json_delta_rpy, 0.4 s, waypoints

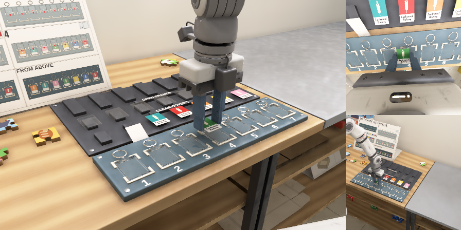R 477 2 33, 1 -1 -100, 36 -93 1, 34. Camera 0 197 317, 85 -23 -47, -24 -97 2

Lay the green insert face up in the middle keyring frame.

{"arm": {"position": {"x": -3.6, "y": -18.6, "z": -11.8}, "rotation": {"roll": -0.5, "pitch": 0.0, "yaw": 0.0}, "grip": 0.30}}
